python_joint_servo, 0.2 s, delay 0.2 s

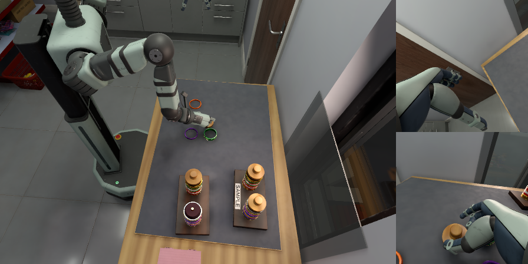R joints 119 8 -19 121 -41 48 19, 508 -235 55, 37 54 -75, 83 -56 0, 35, tips 13 6 104, 13 71 105, 6 36 62, -9 33 55. L joints 153 2 64 78 72 -31 -16, 498 9 432, 0 0 -100, -100 0 0, 81, tips 13 10 103, 18 -89 104, 3 -89 105, -11 -90 102. Torso joints 763. Base. Camera 351 -865 893, 10 55 -83, 99 -17 1
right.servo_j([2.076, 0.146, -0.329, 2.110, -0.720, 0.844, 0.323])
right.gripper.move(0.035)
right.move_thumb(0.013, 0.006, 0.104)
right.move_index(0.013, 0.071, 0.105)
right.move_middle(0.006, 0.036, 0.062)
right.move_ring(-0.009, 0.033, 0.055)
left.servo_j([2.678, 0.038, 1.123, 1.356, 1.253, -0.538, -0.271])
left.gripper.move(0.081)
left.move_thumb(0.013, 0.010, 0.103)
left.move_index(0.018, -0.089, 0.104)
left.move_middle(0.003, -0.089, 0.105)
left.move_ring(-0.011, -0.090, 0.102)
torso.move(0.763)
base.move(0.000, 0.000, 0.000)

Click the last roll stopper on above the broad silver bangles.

right.servo_j([2.001, 0.164, -0.313, 2.065, -0.742, 0.880, 0.295])
right.gripper.move(0.011)
right.move_thumb(0.013, 0.022, 0.104)
right.move_index(0.013, 0.053, 0.105)
right.move_middle(0.006, 0.037, 0.062)
right.move_ring(-0.009, 0.033, 0.056)
left.servo_j([2.679, 0.040, 1.124, 1.358, 1.253, -0.537, -0.270])
